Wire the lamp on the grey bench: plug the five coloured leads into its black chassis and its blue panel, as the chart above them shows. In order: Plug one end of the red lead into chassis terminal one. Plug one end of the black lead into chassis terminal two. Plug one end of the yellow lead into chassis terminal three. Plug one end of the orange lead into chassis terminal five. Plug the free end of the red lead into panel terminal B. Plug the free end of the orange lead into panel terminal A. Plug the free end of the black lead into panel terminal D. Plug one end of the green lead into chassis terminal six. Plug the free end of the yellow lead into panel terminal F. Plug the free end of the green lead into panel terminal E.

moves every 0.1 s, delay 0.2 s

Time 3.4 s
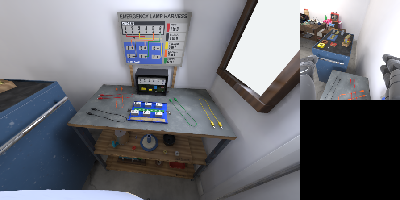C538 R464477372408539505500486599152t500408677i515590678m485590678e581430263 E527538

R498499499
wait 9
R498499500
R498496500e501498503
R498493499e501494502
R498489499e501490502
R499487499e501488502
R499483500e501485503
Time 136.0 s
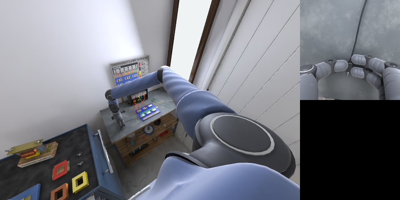C541 R426709396500600500564500423005t500484658i515512659m485513660e525583410 E459541

R500491498
hold
hold
R500489499501501500500
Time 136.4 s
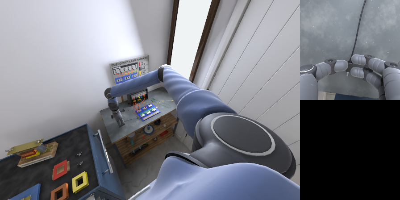C541 R426706396500600500564500423005t500484658i515512659m485512660e525581410 E459541

R501478500501503501500
R505468501502510503500
R511464501503519505500e530486504
R517464502503528509500e544489503
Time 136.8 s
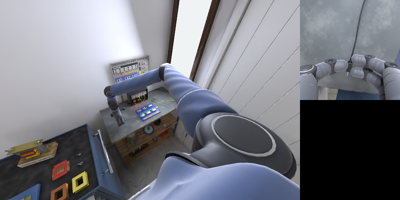C541 R427698397498600502559503419005t500484658i515512659m485512660e529578411 E459541

R520466504503535513500e554491501
R523472504502539515500
R522476505501539516500
R523481505499539518500
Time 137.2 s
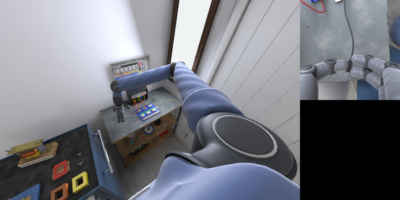C541 R435684399483598511512513402005t500484658i515512659m485512660e550574412 E459541

R522483504497539520500
R523486504496538521500e563504485
R524488504494537522500e563504481
R524488505492536523500e565503478
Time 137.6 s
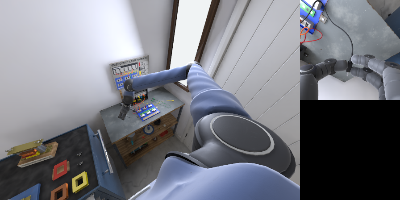C541 R444677401466591523453505412005t500484658i515512659m485512660e575575407 E459541

R524490505491535525500e565503474
R523491505490533526500e564501471
R523492505488532527500
R523493505487530528500
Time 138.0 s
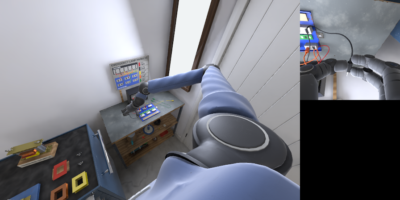C541 R453672404451580534418472450005t500484658i515512659m485512660e600576398 E459541

R524495505486529529500
R524496505484527531500
R524497506483526532500
R524498506483524533500
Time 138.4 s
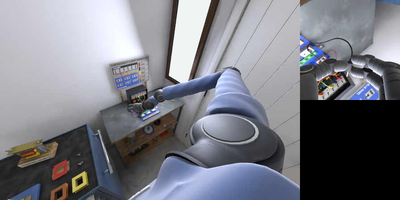C541 R462670407438566543426433497005t500484658i515512659m485512660e620575386 E459541

R523500505482522533500
R523502505481520533500
R523502505480519534500
R523504505479517535500
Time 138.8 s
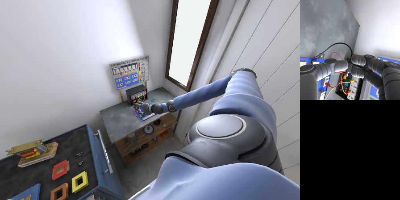C541 R471669410428548550470413540005t500484658i515512659m485512660e630574378 E459541

R523505505478515536500e499510499
R522507505478512535500e496513501
R521507505478510536500
R521513505476508536500
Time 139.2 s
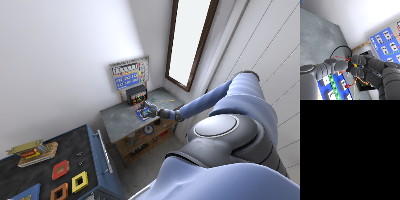C541 R480670413421527554524432569005t500484658i515512659m485512660e631577376 E459541

R518518505477506535500
R509530507483503526500
R499541508490502516500
R488539510496501509500e471543508
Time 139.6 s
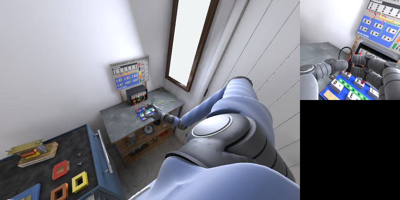C541 R487678417418508556553476581005t500484658i515512659m485512660e626588377 E459541

R483530510e474533508
R482520509
R487512507
R493505503500501499500
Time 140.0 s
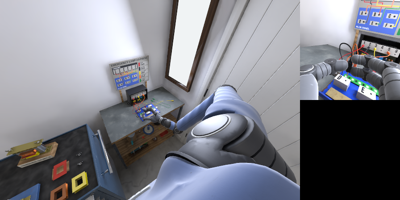C541 R482692422417503556555484582005t500484658i515512659m485512660e616602380 E459541

hold
hold
hold
R501503499501500499500
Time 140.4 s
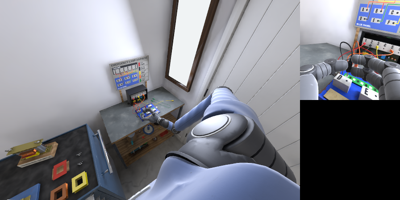C541 R480693423418503557556484582005t500484658i515512659m485512660e615604380 E459541

R502507499502500498500
R501506499502500499500
R499504500
R497502501
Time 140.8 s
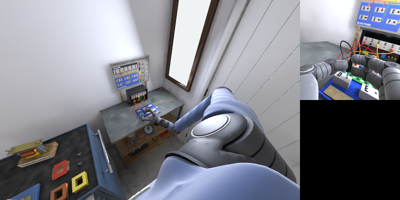C541 R480696423418504557555481581005t500484658i515512659m485512660e614606380 E459541

R497501501
R497501501
R498501501
R499501500
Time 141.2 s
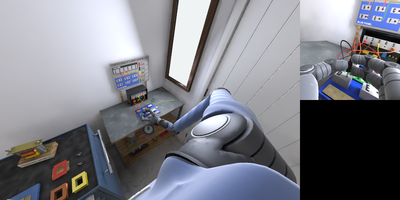C541 R479697424418503557555481581005t500484658i515512659m485512660e613607380 E459541

R501501498
R502502497499500499500
R502502497498500498500
R502503497497501498500
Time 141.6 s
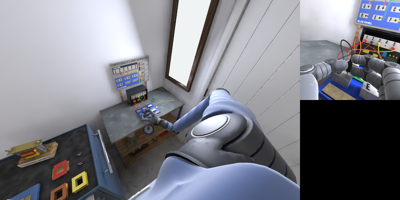C541 R479699424418504557555482581005t500484658i515512659m485512660e613607380 E459541

R502503498497501498500
R502503498497500498500
R501502498497500498500i500498500
R501501498t500501500i500499500
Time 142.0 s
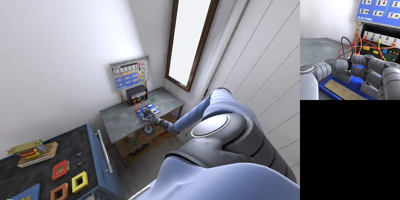C541 R480700423418509557555484582005t500484658i515512659m485512660e614606380 E459541

Rt500502500
Rt500502499i500498499
hold
hold
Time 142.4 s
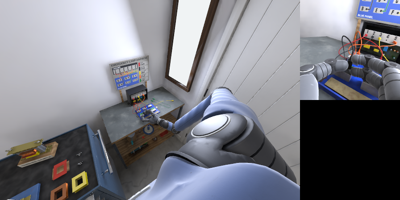C541 R480701423419511557555484582004t500485658i515512660m485512660e614605380 E459541

R500498499t500501500i500499500m500499500
R500496499t500499500i500501500m500501500
Rt500498500i500503500m500503500
R499495499t500497500
R499488499t500498500i500503500m500503500
R500482498e504488502
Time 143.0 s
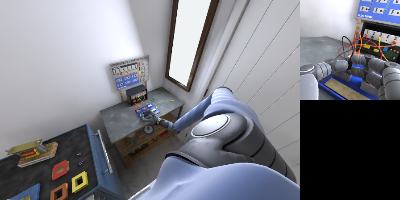C541 R481700423419511557555484582007t500484658i515513660m485513660e615604380 E459541

R500483498
R500488499
R502494501
R503498502
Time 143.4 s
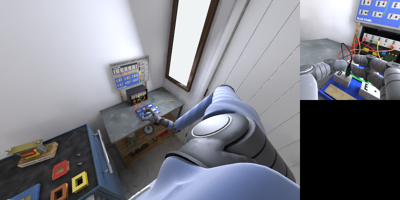C541 R480695423419511557555484582011t500482658i515515660m485515660e617600381 E459541

R502501501
R501503499
R500505498
R500506499
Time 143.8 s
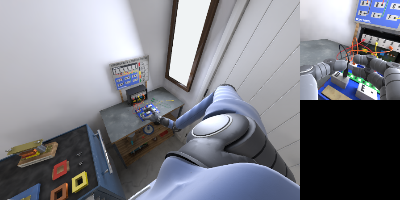C541 R481695424419511557555484582011t500482658i515516660m485515660e617600380 E459541

R500505499
R500505499
R501506499t500500501
R501505499
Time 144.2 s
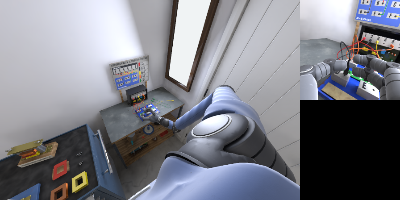C541 R481697424418510557555484582010t500482658i515516660m485515660e616602381 E459541

R501503499
hold
Rt500500501
hold
R501501499t500495501i500505500m500505500
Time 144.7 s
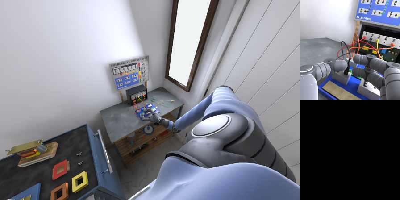C541 R481698424418510557555485582010t500483658i515516660m485515660e616603381 E459541

R501494497t500486502i500512500m500512500
R503486493t500484502
R512478486t500489500
R522473482501500499500t500498499
R522463489505498495500t500502498
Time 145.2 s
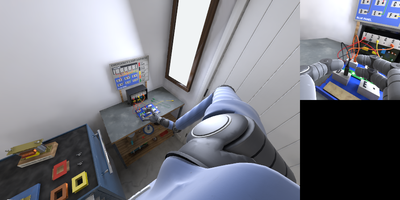C541 R482694422419511557555484582033t500470660i515526660m485526660e619599379 E459541

R515455502510495489500t500503499
R510463516516492481500t500502500
R509477525522489475500
R509486530524486473500
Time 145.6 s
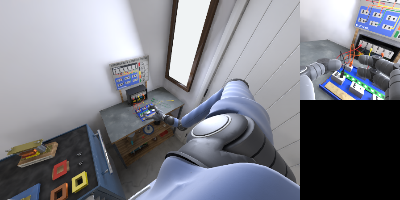C541 R490679420418515555549470581034t500470658i515527660m485527660e630581376 E459541

R509490531524484473500
R509493530525483473500
R508494529525482473500
R508495529524482473500
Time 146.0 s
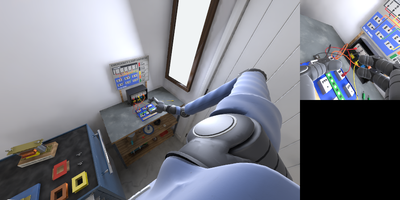C541 R494675433416529546513429569034t500471659i515528660m485527660e637568372 E459541

R507497528523481473500
R507499528522480472500
R506499527521479472500
R506500526520478472500
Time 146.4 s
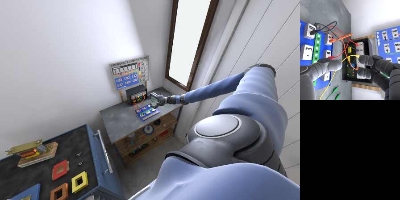C541 R497675445419547536466413535034t500471659i515528660m485527660e638563371 E459541

R505502525518478471500
R505503524517477471500
R504504523515476471500e477509521
R503505522513475471500
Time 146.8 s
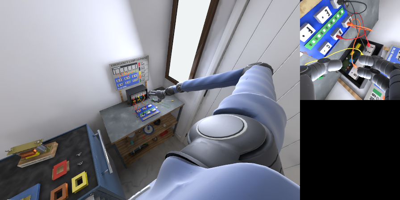C541 R500677457432568528428431493034t500471659i515528660m485527660e634565375 E459541

R503506524513473468500
R502507523509473469500
R502510521507474471500
R501513521505473472500
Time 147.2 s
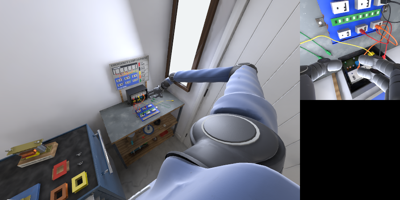C541 R503681467454586522418469452034t500471659i515528660m485527660e620569386 E459541

R502517520503472473500
R501521519501473474500e434507533
R501526517500475476500
R500529514499480481500
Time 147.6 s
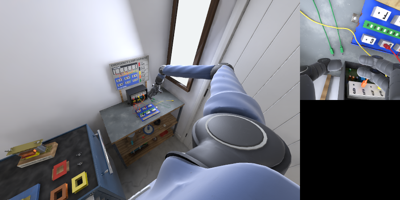C541 R506687476482597514440500420034t500471659i515528660m485527660e598573399 E459541

R500531508499486487500
R500527504500493492500
R500520501
R500510499501500498500
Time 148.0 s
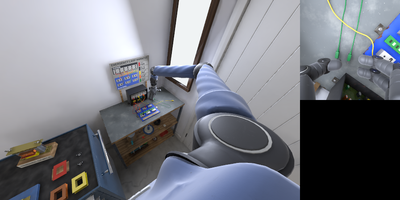C541 R507700481501600509465509407034t500471659i515528660m485527660e580577405 E459541

hold
R499499498500500500500
hold
hold
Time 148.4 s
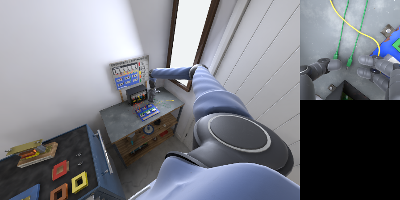C541 R507704482504599510466511407034t500471659i515528660m485527660e578578405 E459541

R499504500t500504500i500496500m500496500
R499510501t500505500i500495500m500495500
R499512500
R500510500t500503500i500496500m500496500
